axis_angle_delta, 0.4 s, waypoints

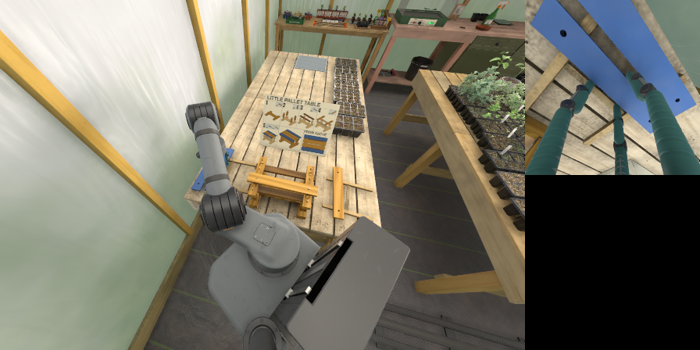R 601 -172 31, 0 0 -100, 87 49 0, 72. Base. Camera -9 117 834, 41 -42 -81, -72 -70 0

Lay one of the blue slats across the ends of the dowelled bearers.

position: 0.1 0.0 -0.1; rotation: 0.56 -0.15 -0.81 0.1; gripper: 6.1
base: 0.0 0.0 0.0
